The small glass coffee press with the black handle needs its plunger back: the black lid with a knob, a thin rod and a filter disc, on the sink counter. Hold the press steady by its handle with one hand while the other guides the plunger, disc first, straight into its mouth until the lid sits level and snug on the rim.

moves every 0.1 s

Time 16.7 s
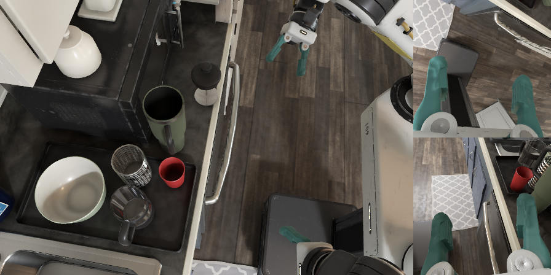C566 R547662368462541417410463522072e562588352 L534648260474593525503474597072e608584199

R501499500500500500486 L501499500500500500464
R496502502502504502500e503497503 L497503500500500501500e497494505
R489506506504511505500e507493507 L490508501499500503500e492488509
R483508509505516507500e508492507 L482513503498501505500e483485512
R481508511505518506500 L475517505498501507500e476483515
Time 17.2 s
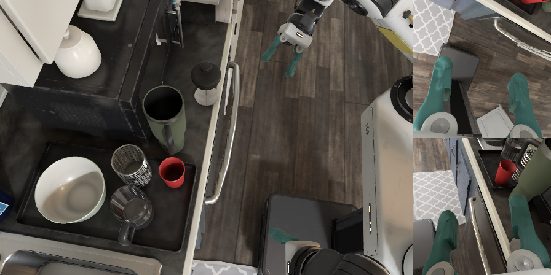C566 R542664370447542426417455534058e564586354 L529652261470592524504476597050e604580202

R481509511505519505500 L469522505498501509500e469480520
R482508510505520504500 L466524505498501510500e464479526
R482508509504521503500 L465525505498502510500
R483508510503521502500 L465525505497502511500
R484508510502520501500 L466524504497501511500
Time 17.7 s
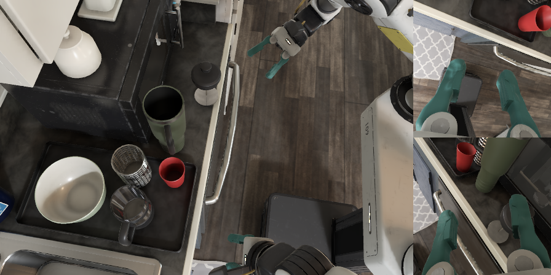C566 R532669375424543451435449556058e564584353 L510666264457587522510481598036e584571216

R487507509501518500500 L469519504498501510500e465488547
R488506508500517499500 L472517504498501509500e468505519
R487506508499518498500 L471519504498501509500e465528484
R485506508498519498500 L466523504498501510500e462545465
R484507509497520497500e510490506 L462525504498501511500e462553465
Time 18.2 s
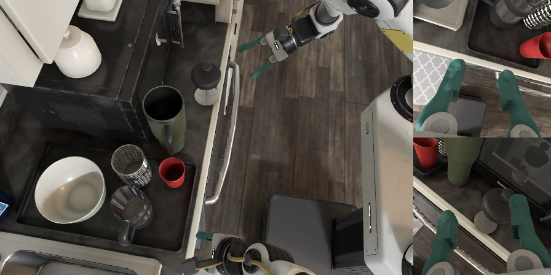C566 R525673380414544476455452575058e565584350 L494678266444581520515486598036e566578220

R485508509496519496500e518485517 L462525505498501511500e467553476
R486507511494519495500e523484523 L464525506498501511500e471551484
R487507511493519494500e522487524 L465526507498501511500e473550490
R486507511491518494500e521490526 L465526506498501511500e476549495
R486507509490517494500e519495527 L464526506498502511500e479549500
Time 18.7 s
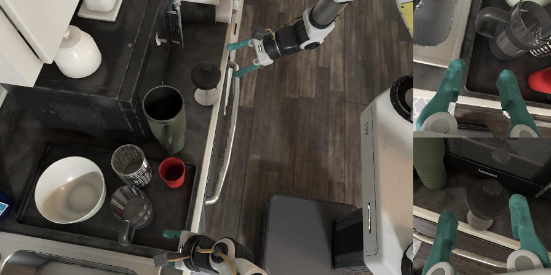C566 R517678385414551498478465591058e574577361 L475691269432571519520493598036e551602213

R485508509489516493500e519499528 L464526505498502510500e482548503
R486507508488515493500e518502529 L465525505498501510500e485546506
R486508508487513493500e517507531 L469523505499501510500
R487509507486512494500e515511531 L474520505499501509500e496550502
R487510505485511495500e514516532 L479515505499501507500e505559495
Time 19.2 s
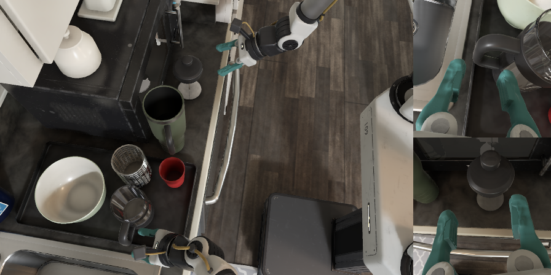C566 R509683389421561506499488599058e583579376 L458703272423560519523499597036e544625215

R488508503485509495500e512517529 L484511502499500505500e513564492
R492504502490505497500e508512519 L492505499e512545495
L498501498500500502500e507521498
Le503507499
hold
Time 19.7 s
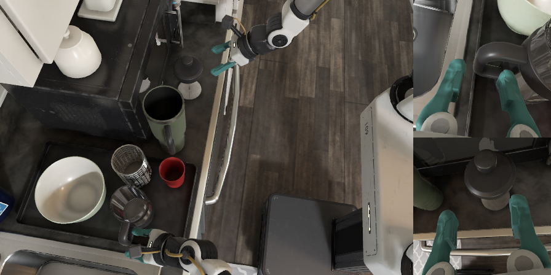C566 R506684390424564504505500600058e586584384 L455705272420558519523500597036e548642213

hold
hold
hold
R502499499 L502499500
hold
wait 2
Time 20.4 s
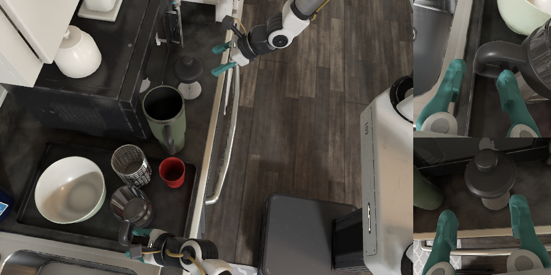C566 R506684390423564504505500600058e586584384 L455705272420558519523500597036e548643213

R491499503e498506504 L497501500
R480498507e497512509 L492503500
R470497510e495518512 L488506501
R467498511e493520511 L487508502
R467504508e488525509 L487508502
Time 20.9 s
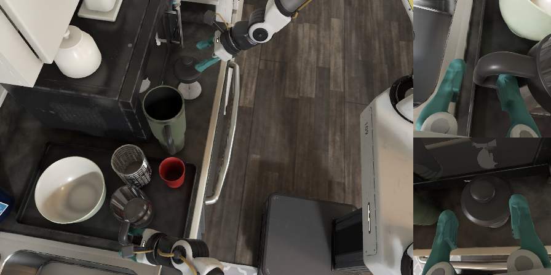C566 R493684394424564504505500600058e585590388 L450708273421558519523500597036e546644217

R470511504e484528507 L488507502
R476514501e485526505 L491505501
R483513500e487522503 L495504501
R491507500e492513501 L498502500
hold
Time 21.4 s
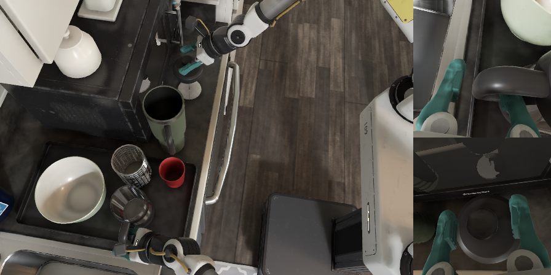C566 R483690395424564504505500600058e579601390 L446711274420558519523500597036e544646222

hold
R502499499500501500460 L502498499500500500464
R501499500500501500460
R501499499500500500460
R501499499500500500460
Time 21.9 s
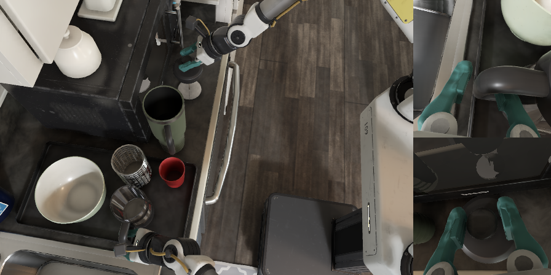C566 R484690395424564504505500600026e579601390 L446711274421558519523500597011e544646222

R501499499500500500466 L501499500
hold
hold
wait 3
R503489497
R506478493
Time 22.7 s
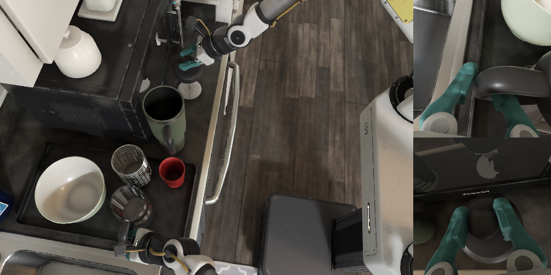C566 R484689394424564504505500600025e579600390 L446711274421558519523500597010e544646222

R512470482500498500500
R519468471500496500500e516471492
R523470462500495500500e518471491
R524474456500495500500
R523479451500494500500
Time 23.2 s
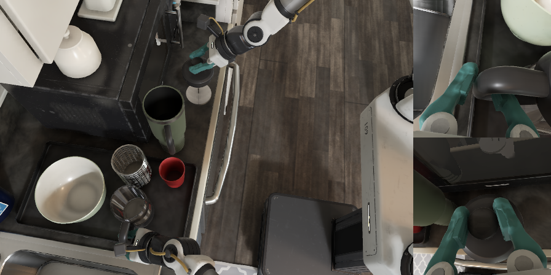C566 R492675380424564500500500600025e586584384 L446711274420558519523500597010e544646222

R522481449500494500500
R519482447499494500500
R517483447499495500500
R513484445500495500500
R509484444500494500500
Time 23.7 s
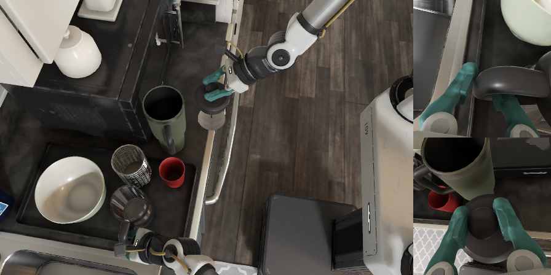C566 R501666353424564493491500600025e589572371 L446711274420558519523500597010e544646222

R504484444500494500500e496485465
R499483445500495500500
R493483446500495500500
R488482447500494500500
R481482450500494501500
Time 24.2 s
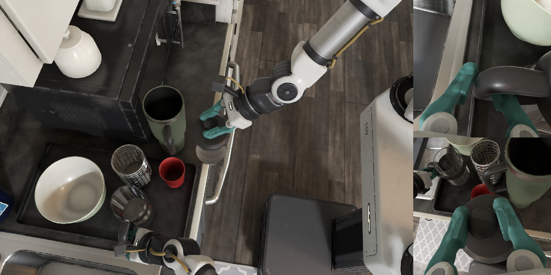C566 R499659325425565486481500598025e586567354 L446711274420558519523500597010e544646222

R475482453500495501500 L501499500
R468483458500495500500
R463483462500495500500
R458484467500495500500
R456485472500495501500
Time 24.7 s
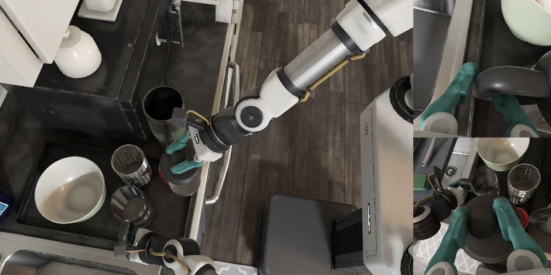C566 R481651304427565479472500596025e578570337 L446711274421558519523500597010e544646222

R452485476500495501500
R450486480500495501500e476530462
R450490485
R454497492
R465504496
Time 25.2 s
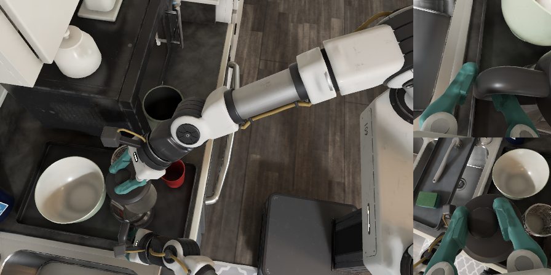C566 R456646294429565474466501594025e567585319 L446711274421558519523500597010e544646222

R477509499
R490507503500500501500
hold
R501500505
hold
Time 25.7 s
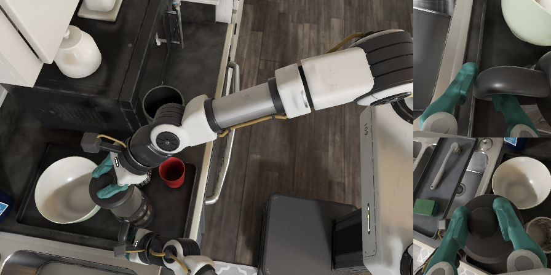C566 R450649293428564473465500594025e562592318 L446711274421558519523500597010e544646222

hold
hold
hold
R502498504
hold
hold
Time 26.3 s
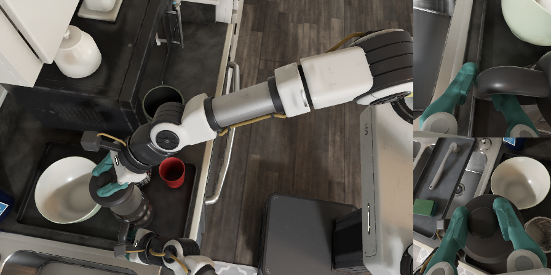C566 R450649294428564474466500594025e562592318 L446711274421558519523500597010e544646222

hold
R501505501
R500511500
R500514500
R502514500
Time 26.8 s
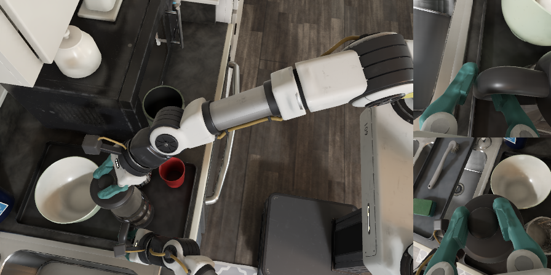C566 R449653293428564474465500594025e561594318 L446711274421558519523500597010e544646222

R502517501
R502520501
R502527502
R503534502
R502536502
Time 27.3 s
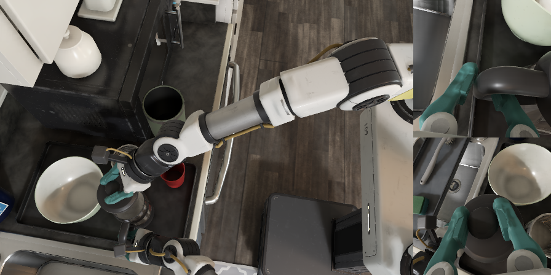C566 R449666293428565474466500594025e557599320 L446711274421558519523500597010e544646222

R502535501
R502530501
R502524501
R503518501
R503514501
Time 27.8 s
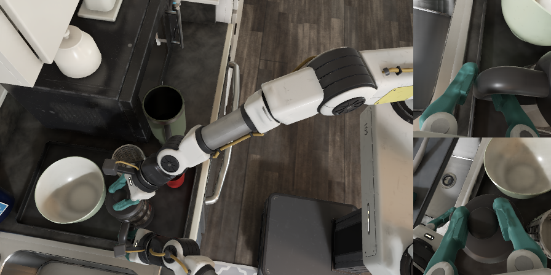C566 R449681293428564474466500594025e553608323 L446711274421558519523500597010e544646222

R502512501
R502509502
hold
R503504501
hold
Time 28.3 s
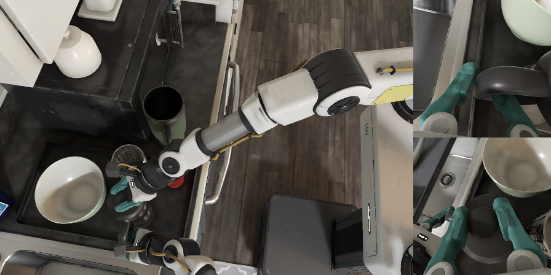C566 R449684293428564474466500594025e552611324 L446711274420558519523500597010e544646222

hold
R503501501
R502499501500500500525 L501499501500500500525
hold
hold
hold
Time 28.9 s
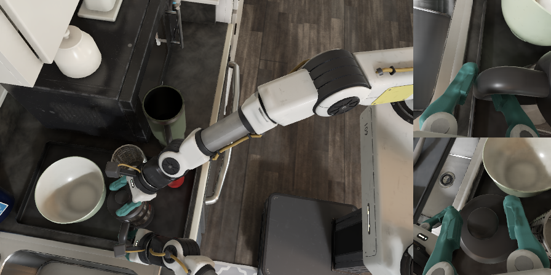C566 R449684293428564474466500594050e552611324 L446711274421558519523500597012e544646222

hold
hold
R504498502500500500522 L503497500
R508493504 L510493498
R513487506 L518487496
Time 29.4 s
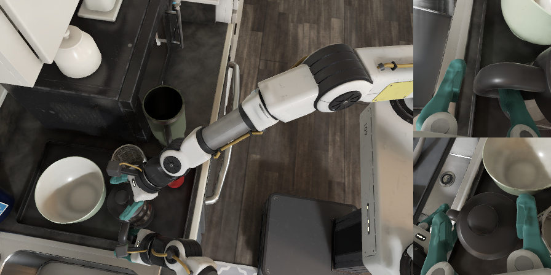C566 R450682294428564474466500594072e553609325 L448710273421558519523500597035e544645220

R520479508 L529479494
R526474510 L538472493500500501536
R531469512 L543469492e523484466
R534467513 L543469492e523483470
R535468514 L537473492e520482476
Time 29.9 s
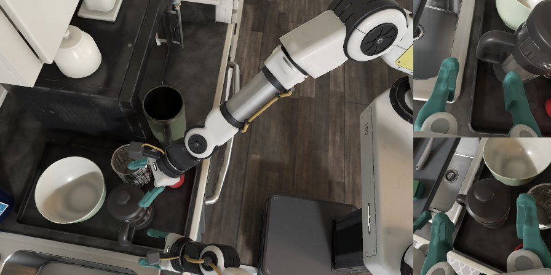C566 R464668299427564474466499594072e559590337 L467696269420557519523500597062e554638204

R533471513 L529479494e516486483
R527476512 L517488497
R521481509
R512489506
L501499501
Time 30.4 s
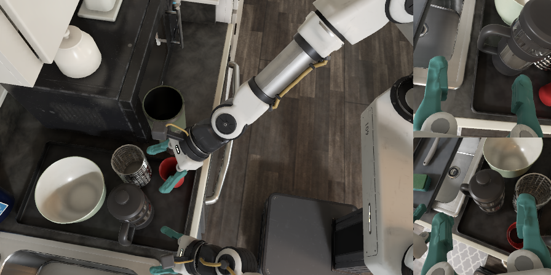C566 R474659303428564474466500594072e568578344 L473692267420557519523500597071e559634199

hold
hold
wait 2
R502499501
R502499500 L501498502
hold
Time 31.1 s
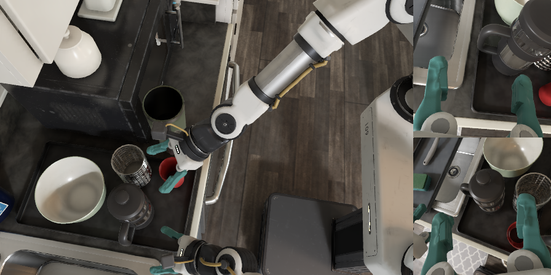C566 R474659302428564474466500594072e569578344 L473692267420557519523500597071e559634199

hold
hold
hold
hold
hold
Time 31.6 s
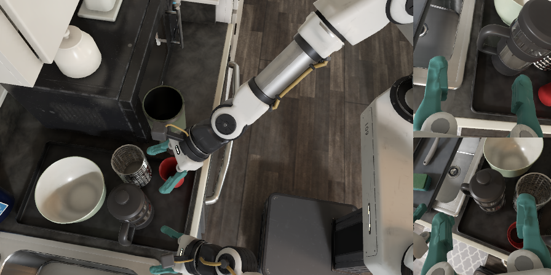C566 R475659302428564474466500594072e569578344 L473691267420557519523500597071e559634199

hold
hold
hold
hold
hold
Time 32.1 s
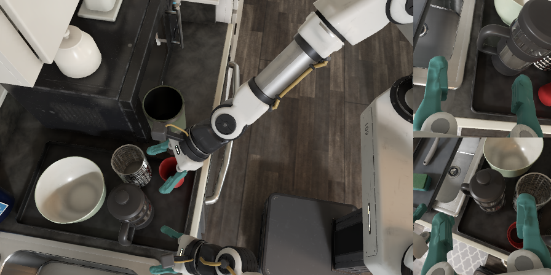C566 R475659302428564474466500594072e569578344 L473692267420557519523500597071e559634199

done
